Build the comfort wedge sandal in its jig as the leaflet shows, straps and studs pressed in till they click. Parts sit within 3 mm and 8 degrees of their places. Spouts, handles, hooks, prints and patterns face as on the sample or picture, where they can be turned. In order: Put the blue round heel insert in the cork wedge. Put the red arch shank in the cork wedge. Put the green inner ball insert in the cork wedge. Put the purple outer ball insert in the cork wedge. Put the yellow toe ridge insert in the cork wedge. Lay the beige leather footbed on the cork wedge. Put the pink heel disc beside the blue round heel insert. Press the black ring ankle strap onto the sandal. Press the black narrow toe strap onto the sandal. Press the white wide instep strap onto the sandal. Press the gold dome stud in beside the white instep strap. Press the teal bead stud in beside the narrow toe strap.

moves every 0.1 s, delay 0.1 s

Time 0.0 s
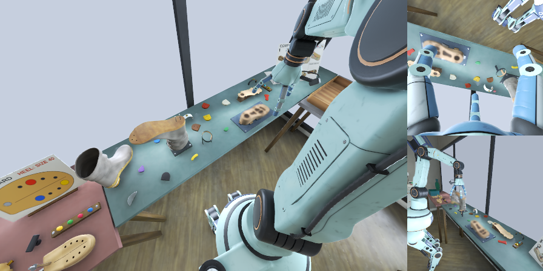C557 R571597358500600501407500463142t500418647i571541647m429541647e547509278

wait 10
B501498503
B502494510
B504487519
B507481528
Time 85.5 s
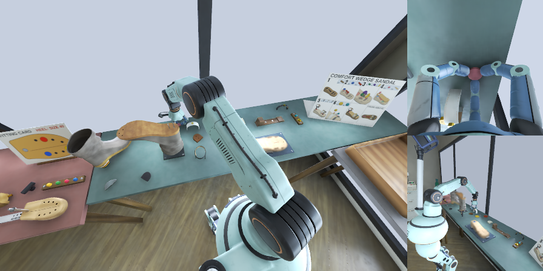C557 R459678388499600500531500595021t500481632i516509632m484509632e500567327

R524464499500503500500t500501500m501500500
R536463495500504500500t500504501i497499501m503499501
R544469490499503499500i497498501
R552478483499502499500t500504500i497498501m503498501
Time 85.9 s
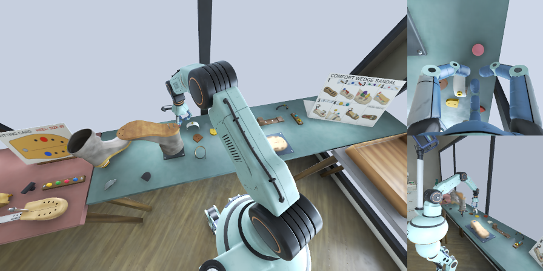C557 R468665387499600501535500594018t500482632i515508632m485509632e506555324

R557487478t500504500i496498500m504498500
R554493477t500504500i496498500m504498500
R531497485t500504500i496498500m504497500
R509500495t500504500i496498500m504497500
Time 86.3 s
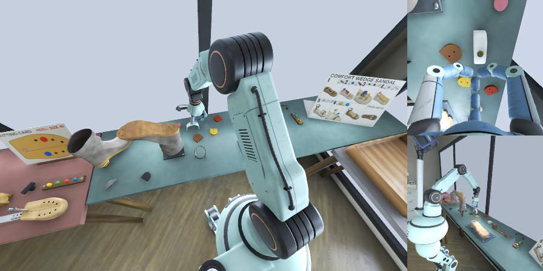C557 R491658379499600501536500593009t500488633i510506632m489507632e518539318

Rt500505500i496497500m504497500
Rt500505500i496497500m504498500
Rt500501500i499499500m501500500
Rt500498499i501500499m499500499
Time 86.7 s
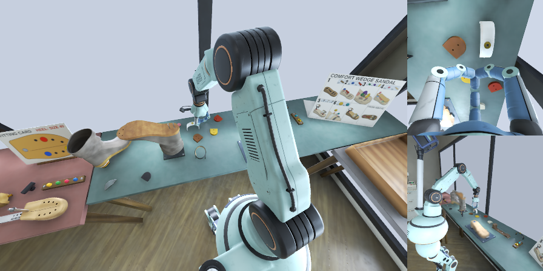C557 R494658377500600500536500593000t500492633i507504633m493504633e519538318

R500500500t500491500i508504499m492504500
Rt500484500i516509500m485509500
Rt500480501i518511500m483510500
Ri513508500
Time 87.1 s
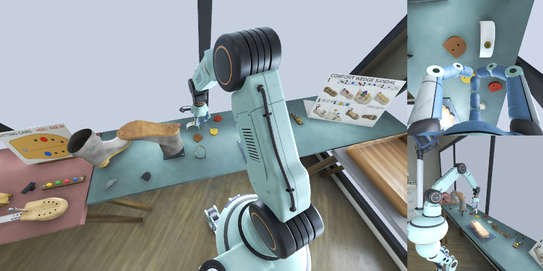C557 R494658377500600500536500593023t500480633i517509633m483509633e519538318

hold
Rm497502500
hold
Rt500500499
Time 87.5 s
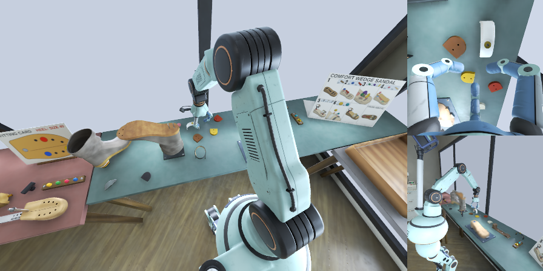C557 R494658377500600500536500593045t500469633i526515633m474515633e519538318

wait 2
R500494500t500503500i497498500m503498500
R498488500t500503500
R493488502i499500499m501499499
R485492504500499500500t500504498i497498498m503498498
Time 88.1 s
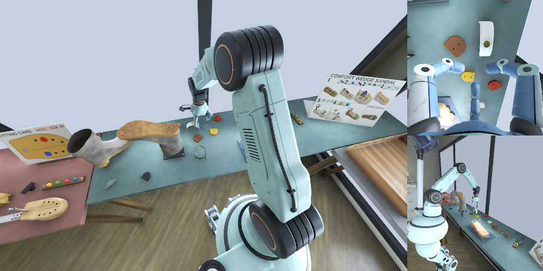C557 R493656377500600500536500593041t500472633i525514633m476514633e520536317

R475501508t500501500i499500500m501500500
R465509511500499500500
R457516513500498500500
R453519514500498500500
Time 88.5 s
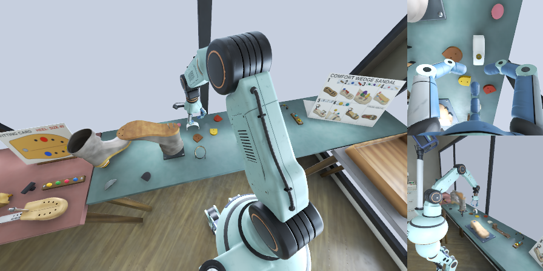C557 R483655381500600500535500594037t500474633i523514632m477513632e515541319

R455519513500498500500
R461517512
R470516509501498501500
R478515506
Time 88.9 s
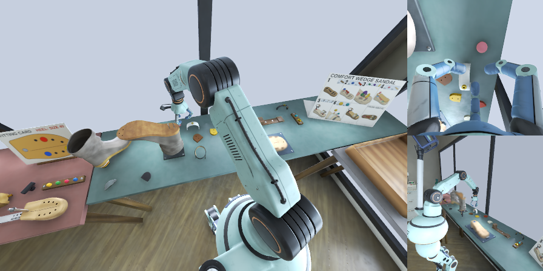C557 R464663386501600499532500595038t500473633i523514633m477514633e504556324

R487511504
R495508502
R499505501
R500502500500500500500
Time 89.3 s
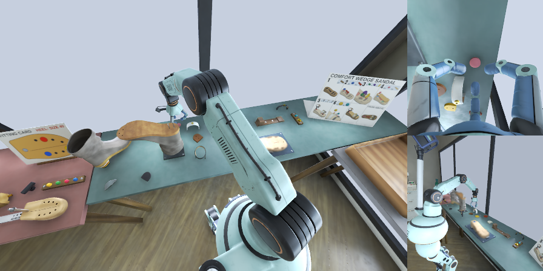C557 R458668388500600500531500595038t500473633i523514633m477514633e500563325

hold
hold
hold
R501507500
R502515501500500501500
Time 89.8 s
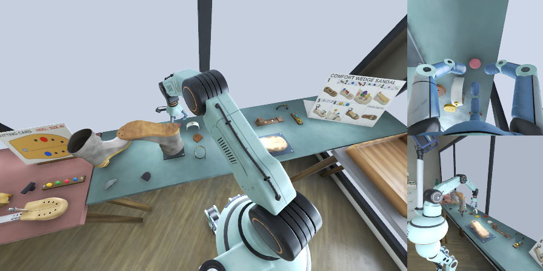C557 R458669388500600500531500595038t500473633i523514633m477514633e500564325

R502523501
R501525500500500501500
R500520500
R500512500
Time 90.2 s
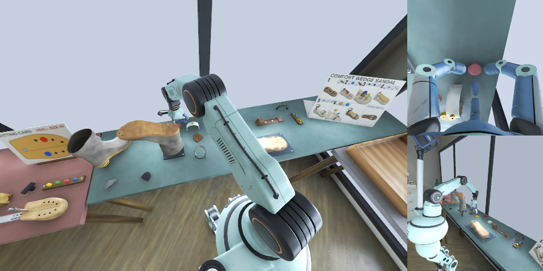C557 R458678388499600500531501595038t500473633i523514633m477514633e500569327

R500505500
R500502499
Rm499500500
hold
Rt500499500m499500501
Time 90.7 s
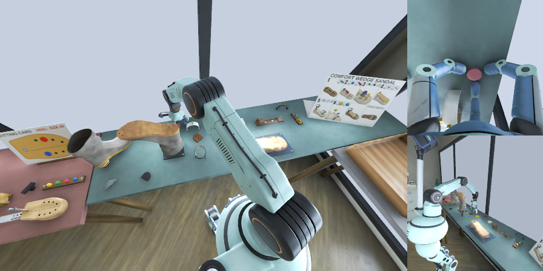C557 R458680388499600500531500595038t500473632i523514632m477514632e499570328

hold
Rt500504500i496497500m503498501
R500501499t500505500
R500500499m504498500
Rt500503500i496498500m504498500
R500500500t500503500i496498500m504498500
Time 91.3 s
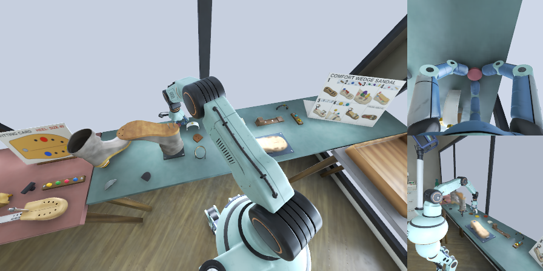C557 R458680388499600500531500595029t500478632i519511632m480512632e499570328

Rt500503500i496498500m504498500
Rt500503500i496497500m504497500
Rt500500499i499499499m501499499
Ri498499498m501499498
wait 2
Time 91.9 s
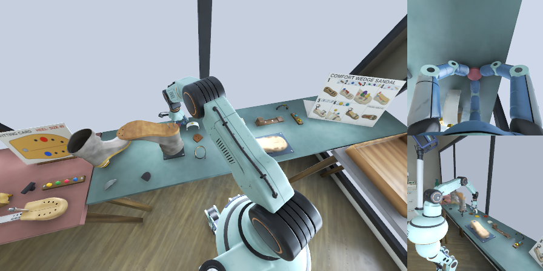C557 R458680388499600500531500595024t500479632i516509632m483510632e499570328

Ri499500500m501500500
hold
R500498500
R501492500i499499499m502499499
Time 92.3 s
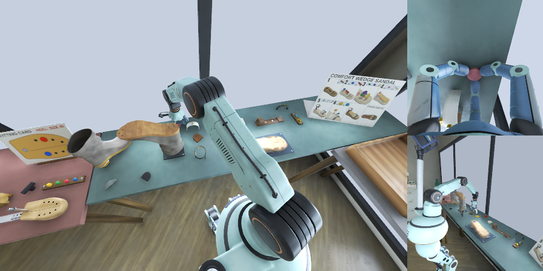C557 R458680388499600500531500595024t500479632i516509632m482510632e499570328

R504484501
R513473504
R524464506
R536465503
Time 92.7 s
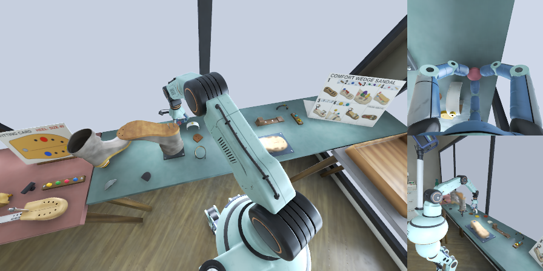C557 R461673389499600500531500595024t500479632i516509632m483510632e502565327

R544471498
R552479489499499499500
R558486481
R560492475500499499500
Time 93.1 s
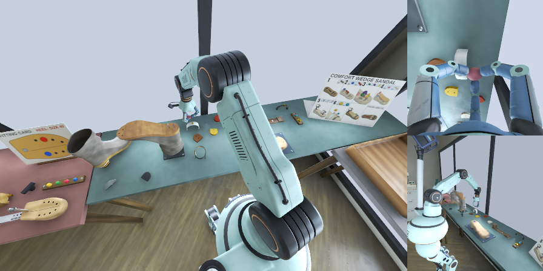C557 R479661388499600500530500595024t500479632i517509632m483510632e512549324

R560496472
R559500471
R559502471499499499500
R559502470
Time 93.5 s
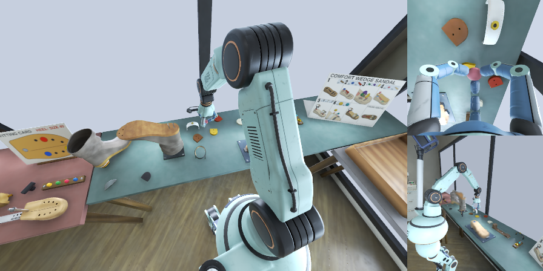C557 R505659376499600501530500596024t500479632i517509632m483510632e525535317

R558502470500499499500
R558502470500499499500
R558501470
R559500470
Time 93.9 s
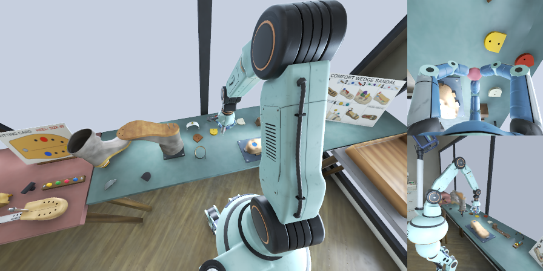C557 R531660363500600501528499596024t500479632i517509632m483510632e536527311

R558500470
R554499472
R549497475499501499500
R540499481499503499500
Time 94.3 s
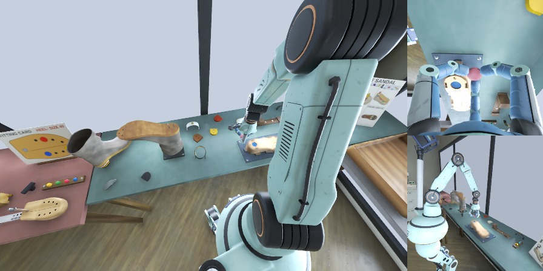C557 R556659350500600501528499596024t500479632i517509632m483510632e547522306

R530502486500503499500
R517506492
R508508497
R502506500
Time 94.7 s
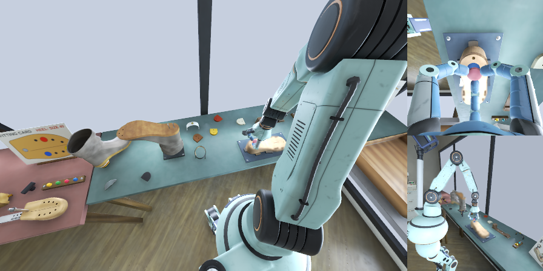C557 R569660343500600501531499595024t500479632i517509632m483510632e554521304

Rm501499500
hold
hold
Rm501499499
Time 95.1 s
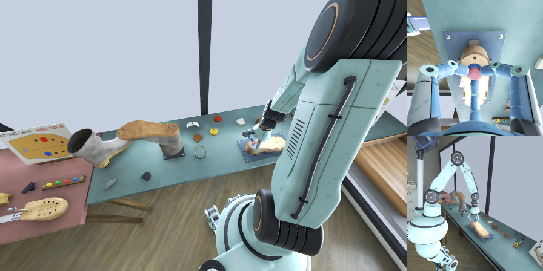C557 R570662343501600500531499595024t500479632i516509632m483510632e554522305

hold
hold
R500503500500500501500
R499506500500500502500
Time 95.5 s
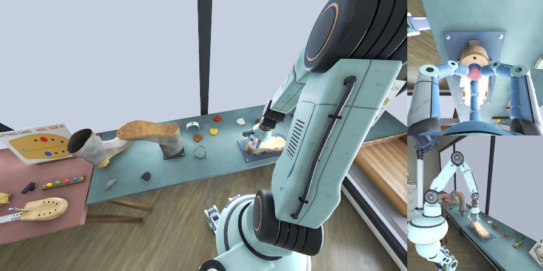C557 R570662343501600500531499595024t500479632i516509632m483509632e554522306

R499507500500501502500
R500506500
R500504500
hold
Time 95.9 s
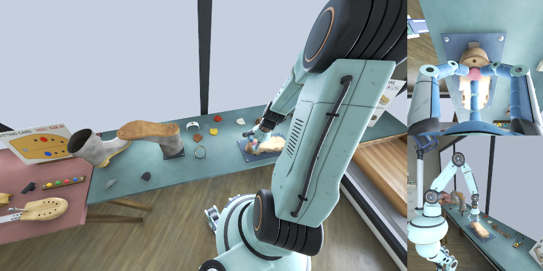C557 R570664343498600500532500595024t500479632i516509632m483509632e555524307

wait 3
Ri499500500m501500500
Rt500498500i502501500m498501500
Rt500496500i503502500m497502500
hold
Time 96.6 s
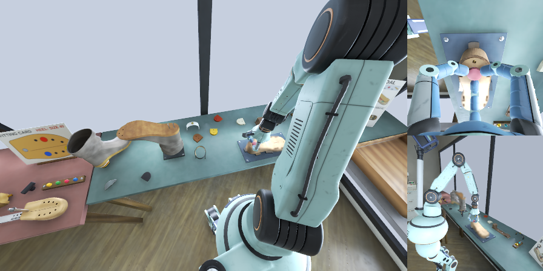C557 R570665343498600500532500595025t500479632i517509632m482510632e555524308

Rt500498500i503502500m498501500
Rm499501500
hold
R500498500
R500495500
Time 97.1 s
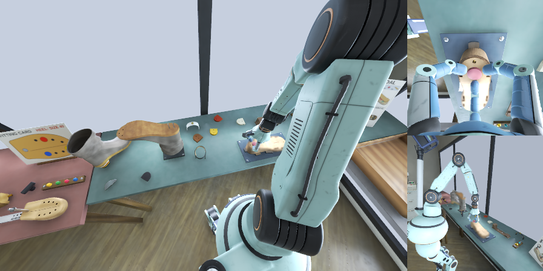C557 R570665343498600500532500595032t500475632i521512632m479512632e555524308

R500494500
hold
hold
hold
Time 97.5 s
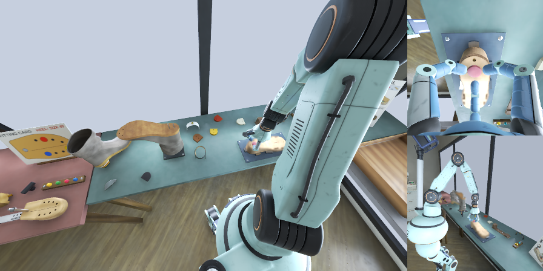C557 R570663343498600501532500595032t500475632i521512632m479512632e555523306

R501498499500500499500
R501495499
R500496499500500499500
hold
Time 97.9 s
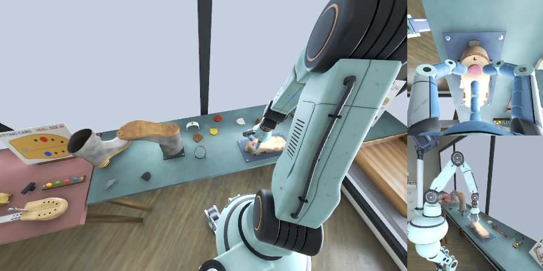C557 R570662343499600501532500595032t500475632i521512632m479512632e555522305

hold
hold
Rt500506500i496498500m504498500
hold
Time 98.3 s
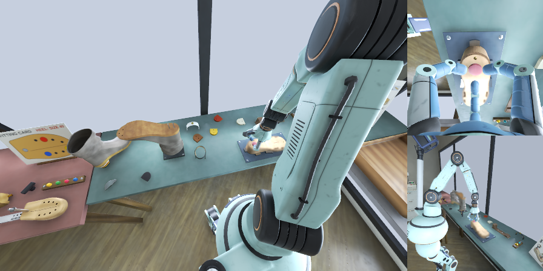C557 R570661342500600500532500595032t500475632i521512632m479512632e554522305

Ri496498500m504498500
Rt500503500i496498500m504498500
Rt500503500i496498500m504498500
Ri496498500m504498500
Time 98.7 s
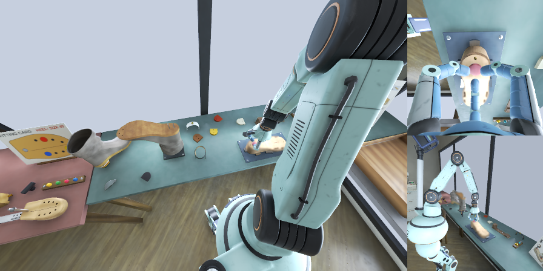C557 R570661342500600500532500595021t500482632i516509632m484509632e554522305

Rt500503500i496498500m504498500
Rt500504500i496497500m504498500
Ri496497500m504498500
Rt500504500i496497500m504497500
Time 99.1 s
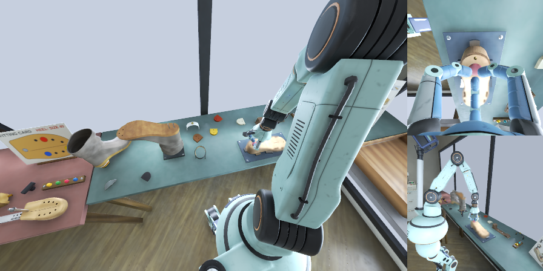C557 R570662342500600500532500595011t500486632i511506632m489507632e554522305

Rt500504500i496498500m504497500
Rt500504500i496498500m504497500
Rt500504500i496498500m504498500
Rt500504500i496498500m504498500
